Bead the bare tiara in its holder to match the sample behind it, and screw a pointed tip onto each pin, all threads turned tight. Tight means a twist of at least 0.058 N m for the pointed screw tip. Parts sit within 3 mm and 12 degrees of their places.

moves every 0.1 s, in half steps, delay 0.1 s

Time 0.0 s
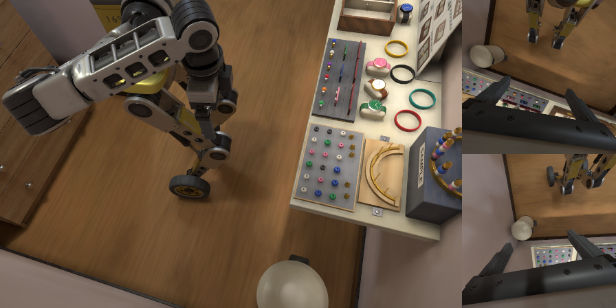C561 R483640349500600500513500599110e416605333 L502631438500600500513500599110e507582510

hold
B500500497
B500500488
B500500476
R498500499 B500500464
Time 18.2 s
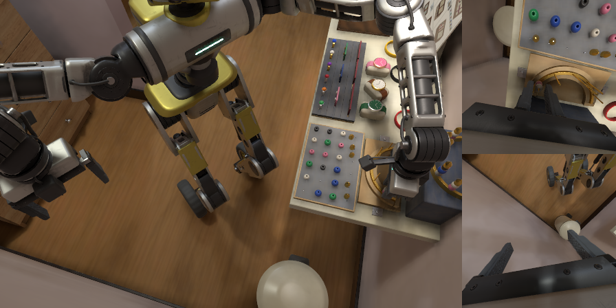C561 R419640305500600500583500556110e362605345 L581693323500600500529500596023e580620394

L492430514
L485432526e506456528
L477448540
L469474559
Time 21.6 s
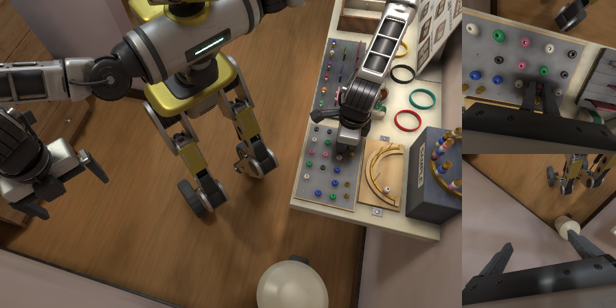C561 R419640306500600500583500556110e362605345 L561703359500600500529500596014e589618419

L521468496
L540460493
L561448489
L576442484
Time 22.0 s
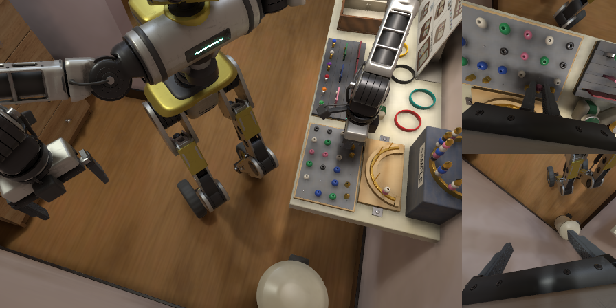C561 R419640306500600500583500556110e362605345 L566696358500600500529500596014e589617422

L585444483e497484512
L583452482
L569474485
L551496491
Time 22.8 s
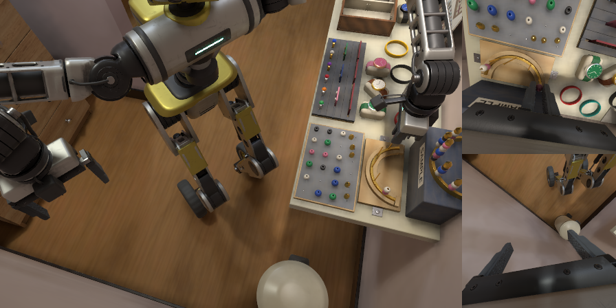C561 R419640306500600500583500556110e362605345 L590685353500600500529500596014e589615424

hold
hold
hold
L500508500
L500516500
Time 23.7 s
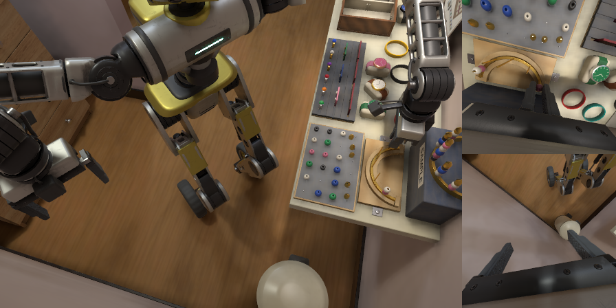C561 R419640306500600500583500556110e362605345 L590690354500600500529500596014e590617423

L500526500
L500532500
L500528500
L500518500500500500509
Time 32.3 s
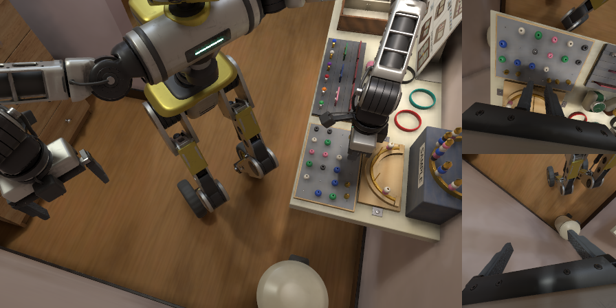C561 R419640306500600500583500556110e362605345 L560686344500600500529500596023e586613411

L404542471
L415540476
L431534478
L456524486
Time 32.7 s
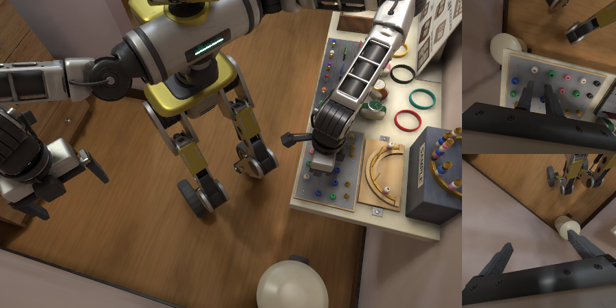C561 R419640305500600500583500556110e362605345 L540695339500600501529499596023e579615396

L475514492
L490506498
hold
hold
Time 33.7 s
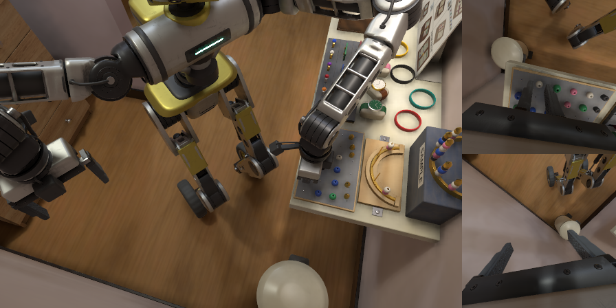C561 R419640306500600500583500556110e362605345 L536700337500600500529500596023e577618390

hold
L500504500
hold
L500500500500500500489
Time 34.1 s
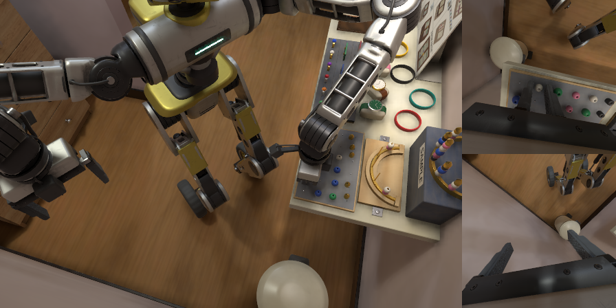C561 R419640306500600500583500556110e362605345 L536702337500600500529500596023e577619390

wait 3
L500500500500500500497
hold
hold
L500492500
L504486500
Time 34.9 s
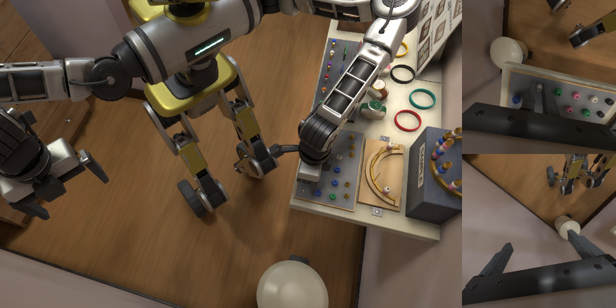C561 R419640306500600500583500556110e362605345 L536702337500600500529500596014e577619390

L520480498
L537476494
L558468490
L576462488
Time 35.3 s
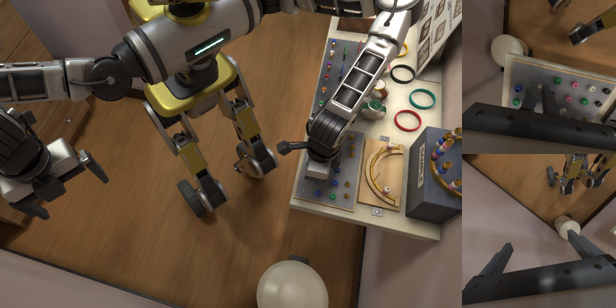C561 R419640306500600500583500556110e362605345 L541698337500600500529500596014e578618392

L587460488e517488533
L592460488e512484529
L592460486e510490524
L590462487
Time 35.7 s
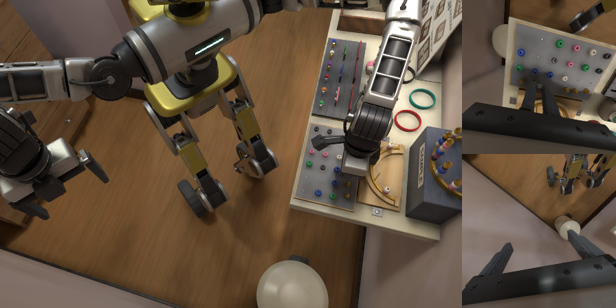C561 R419640306500600500583500556110e362605345 L560689334500600500529500596014e582615399

L576470490
L560478492
L537486494
L521492496
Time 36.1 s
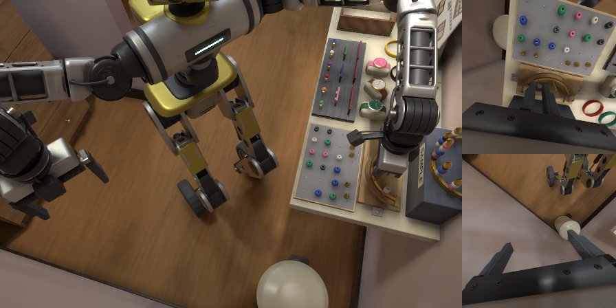C561 R419640306500600500583500556110e362605345 L575683332500600500529500596014e583615402

L510496498
hold
hold
hold
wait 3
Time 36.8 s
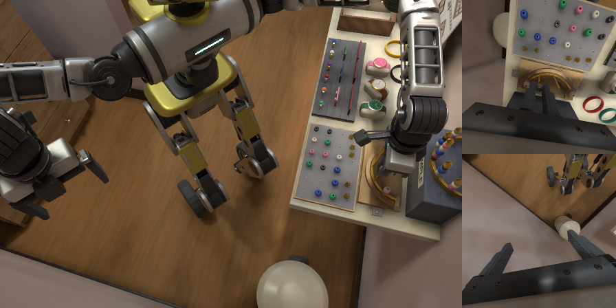C561 R419640306500600500583500556110e362605345 L576682331500600500529500596014e583615402

L500510500
L500520500
L501524503
L500522500
L500526500
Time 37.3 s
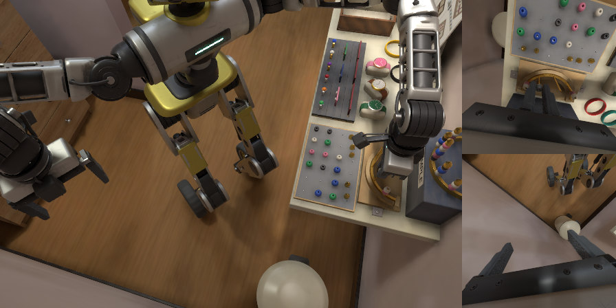C561 R419640305500600500583500556110e362605345 L577686332500600500529500596014e583617402

L500530500
L500538500
L500544500
L500538500
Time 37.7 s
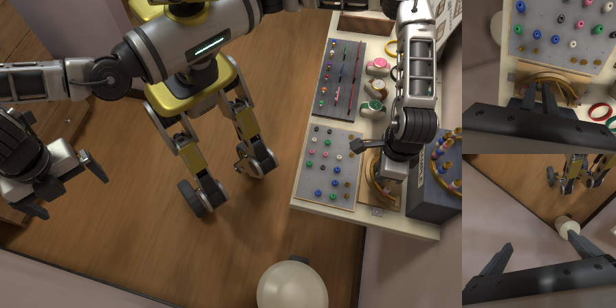C561 R419640306500600500583500556110e362605345 L576692331500600500529500596014e584620401

L500524500500500500509
L500510500
hold
hold
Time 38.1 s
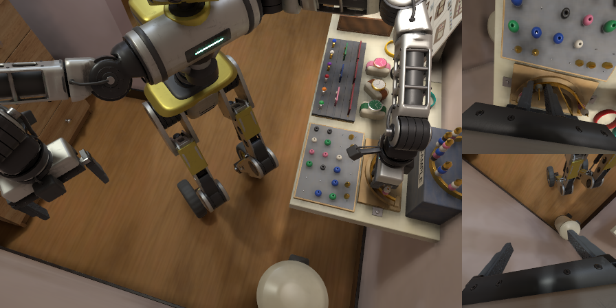C561 R419640306500600500583500556110e362605345 L576698332500600500529500596023e584623400

hold
hold
L500488500
L500472500
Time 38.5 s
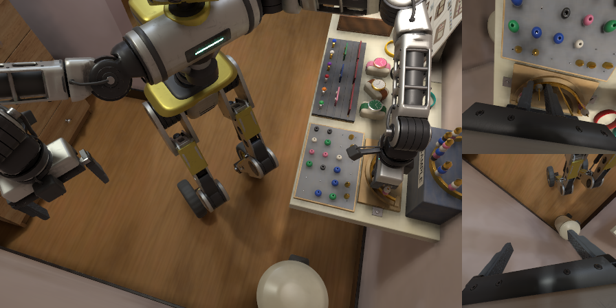C561 R419640306500600500583500556110e362605345 L576698332500600500529500596023e584623400

L496452498
L490438498e494464504
L476436496
L464444494
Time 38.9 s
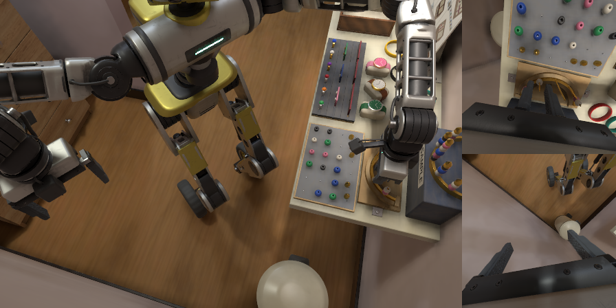C561 R419640306500600500583500556110e362605345 L576689331500600500529500596023e583618401

L449466492
L439490490
L427516489
L419536486
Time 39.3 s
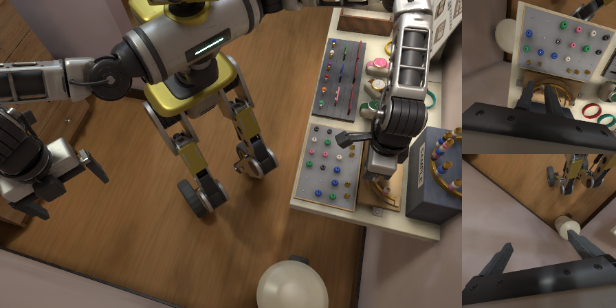C561 R419640306500600500583500556110e362605345 L565681330500600500529500596023e581613399

L417552485
L426558486500500500503
L439552490
L454544492e481510473
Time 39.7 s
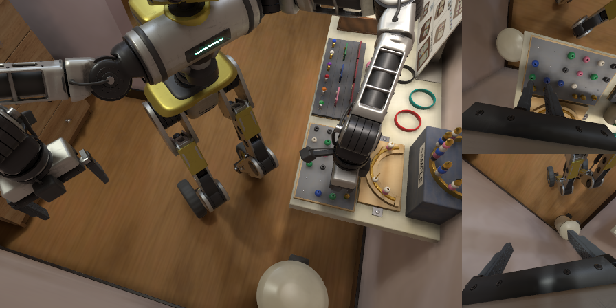C561 R419640305500600500583500556110e362605345 L549691327500600501529499596026e576616390

L469530496
L484516498
hold
L500502500
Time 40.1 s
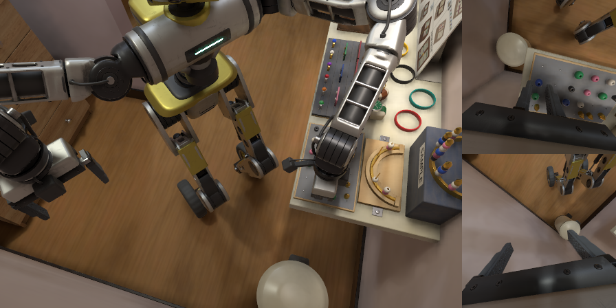C561 R419640305500600500583500556110e362605345 L541697326500600500529499596026e573618386

hold
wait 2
L500510500
L501520498
L501524498
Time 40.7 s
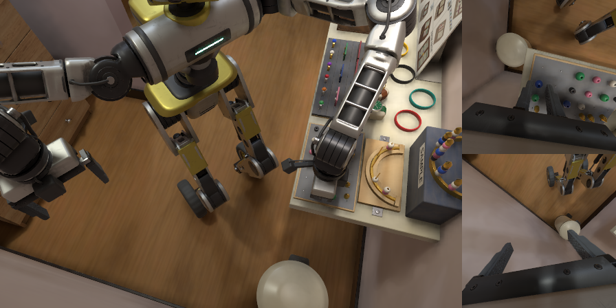C561 R419640306500600500583500556110e362605345 L541700326500600500529500596026e573620385

L498518499
L498510499
L500504500
hold
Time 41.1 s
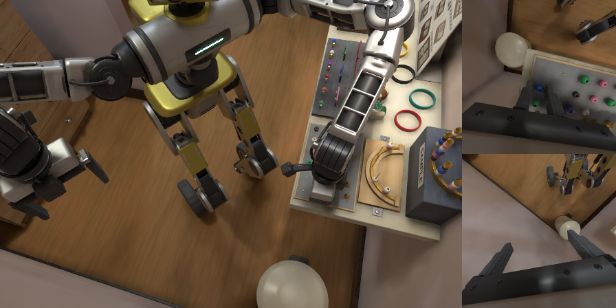C561 R419640306500600500583500556110e362605345 L541702325500600500529500596026e573621385

L499500502499502502488
hold
L500500500500500500500
hold
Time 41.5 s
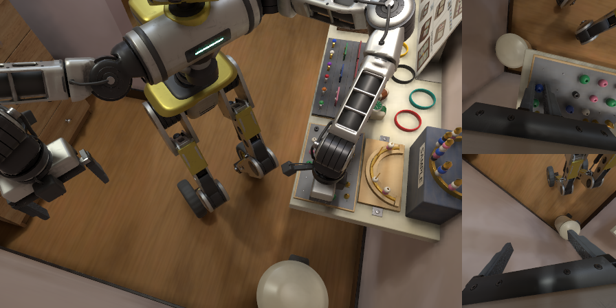C561 R419640306500600500583500556110e362605345 L541702326499600500530500595017e573621385

hold
hold
L502492501
L506482500
L524474504
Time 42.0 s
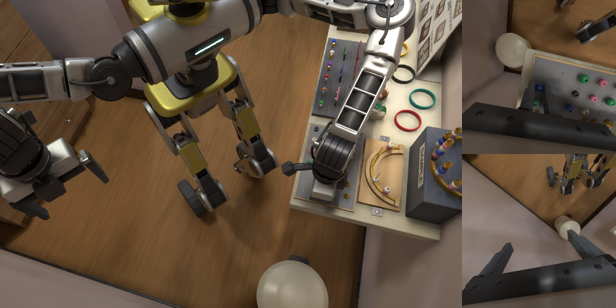C561 R419640305500600500583500556110e362605345 L542701326500600500530500596017e573621385

L544468508
L569460511
L585454514
L595450516
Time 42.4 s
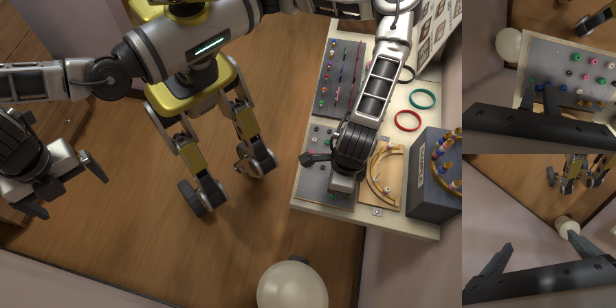C561 R419640305500600500583500556110e362605345 L553694327500600500530500596017e577618391

L594452518
L583460515
L566468512
L544480508
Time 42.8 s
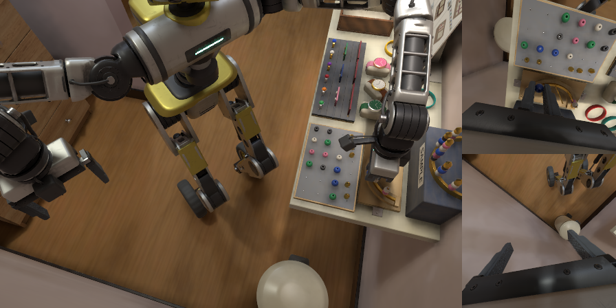C561 R419640306500600500583500556110e362605345 L571684331499600500530500595017e582616400

L526490504e501492507
L510496502
L504498500
hold
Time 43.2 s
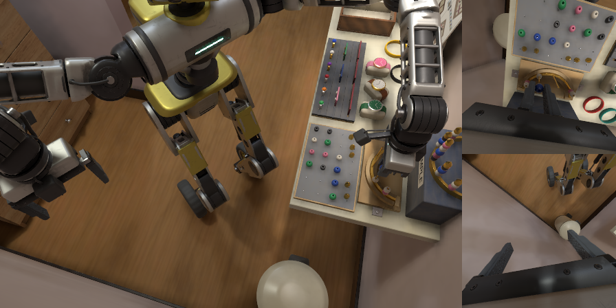C561 R419640306500600500583500556110e362605345 L576682332500600500530500596017e583615402

hold
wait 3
L500508500
L500516500
L499522502
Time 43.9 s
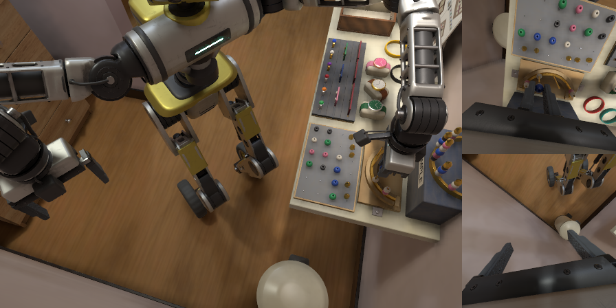C561 R419640306500600500583500556110e362605345 L576683331500600500530500596017e583615402

L500522500
L500522500
L500522500
L500528500
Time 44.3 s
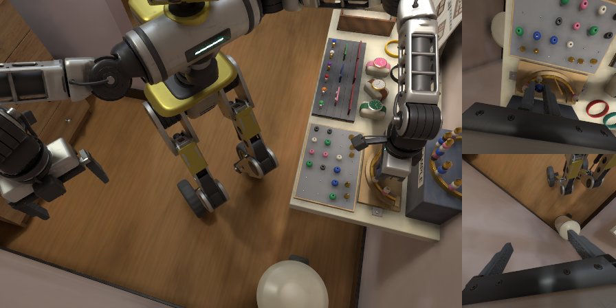C561 R419640306500600500583500556110e362605345 L576688332500600500530500596017e583617402

L500532500
L500528500
L500518500500500500509
L500508500
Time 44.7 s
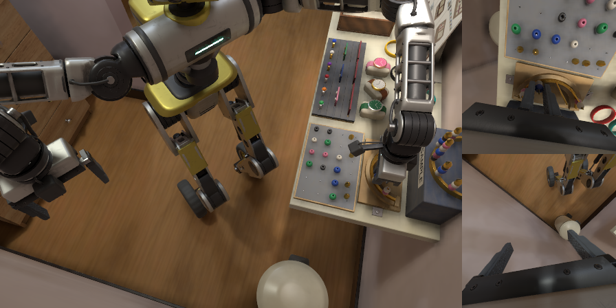C561 R419640306500600500583500556110e362605345 L576694332500600500530500596017e584620401

hold
hold
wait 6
L499486502
L497470503
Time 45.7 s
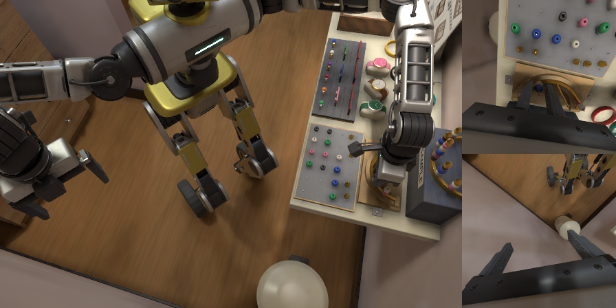C561 R419640306500600500583500556110e362605345 L576694332500600500530500596026e584620401

L484458506
L469456511
L448472522
L429496529e499478513
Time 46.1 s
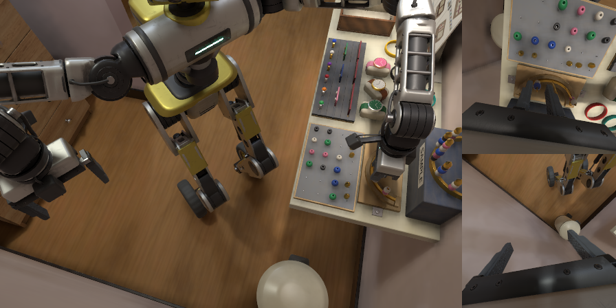C561 R419640306500600500583500556110e362605345 L573687333500600500530500596026e584617403

L416522535
L409540536500500500495
L420548532
L438544524
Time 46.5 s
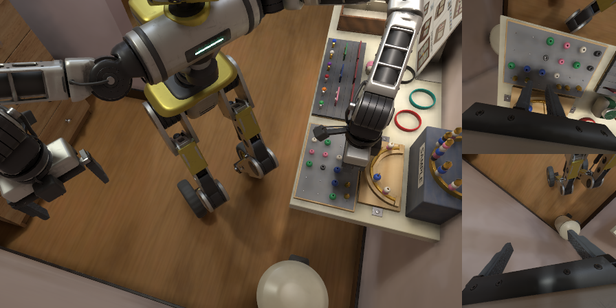C561 R419640306500600500583500556110e362605345 L556690340500600500530500596021e583614404

L463532517
L481522509
L492510503
hold
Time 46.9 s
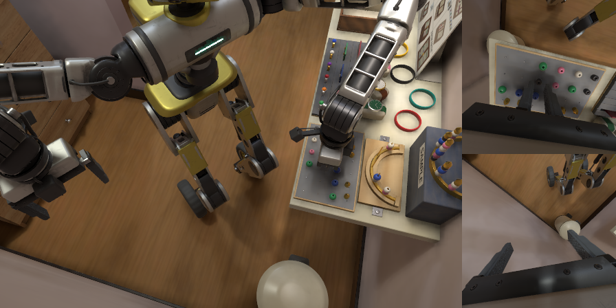C561 R419640306500600500583500556110e362605345 L547697344500600500530500596021e583617401

hold
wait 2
L501506498
L501512498
L500518500
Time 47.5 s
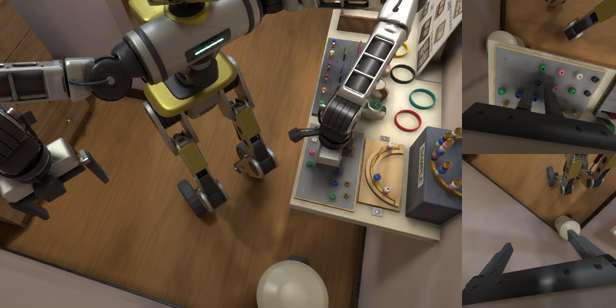C561 R419640306500600500583500556110e362605345 L547698344500600500530500596021e583617401

L500522500
L500518500
L500512500
hold
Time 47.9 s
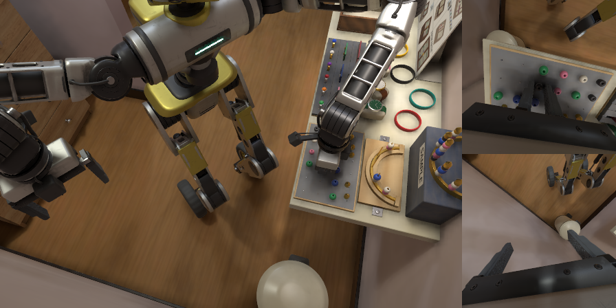C561 R419640306500600500583500556110e362605345 L547702344500600500530500596021e583619400

hold
L500500500500500500489
hold
hold
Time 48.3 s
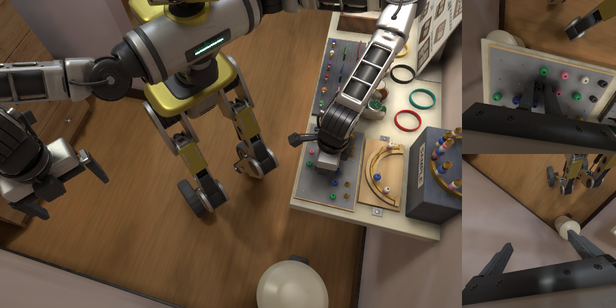C561 R419640306500600500583500556110e362605345 L547703344500600500529500596012e583619400

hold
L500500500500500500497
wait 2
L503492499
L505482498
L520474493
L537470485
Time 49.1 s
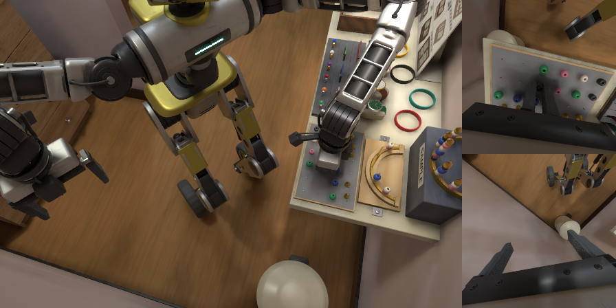C561 R419640306500600500583500556110e362605345 L548700344500600500530500596012e583618401

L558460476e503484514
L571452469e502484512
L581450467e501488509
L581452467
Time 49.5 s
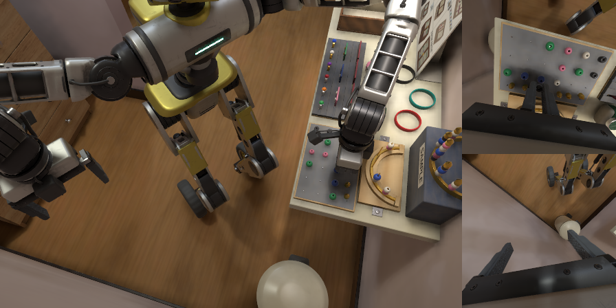C561 R419640306500600500583500556110e362605345 L558693339500600500529500596013e584616403

L571458471
L556466475
L537480485
L521490491
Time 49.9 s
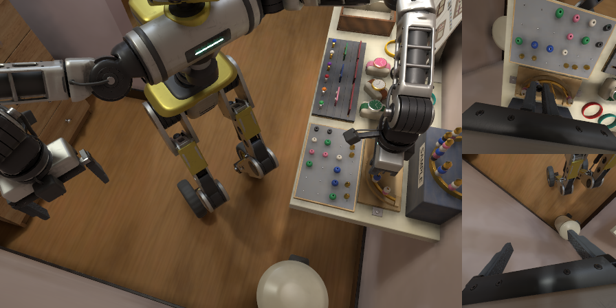C561 R419640306500600500583500556110e362605345 L573684333499600500529500596012e583615403

L509496495
L503498499
hold
hold
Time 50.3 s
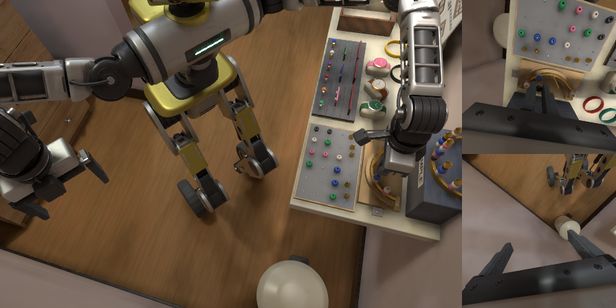C561 R419640305500600500583500556110e362605345 L576682332500600500530500596012e583615402

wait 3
L500508500
L500518500
L500524500
L500524500
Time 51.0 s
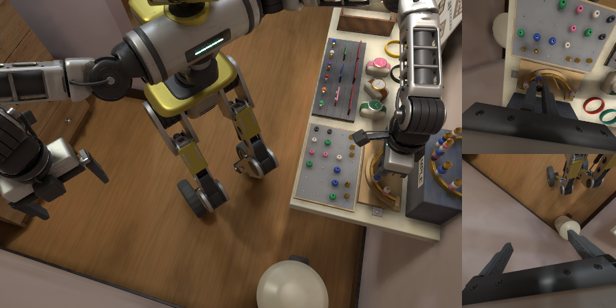C561 R419640306500600500583500556110e362605345 L576684332500600500529500596012e583616402

L500522500
L500520500
L500516500
L500514500500500500509
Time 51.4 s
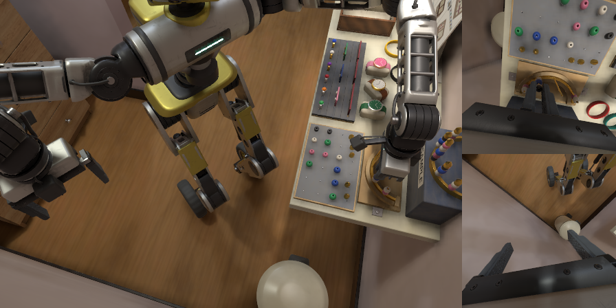C561 R419640306500600500583500556110e362605345 L576689332500600500529500596012e583618402

L500508500
hold
hold
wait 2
L500486500
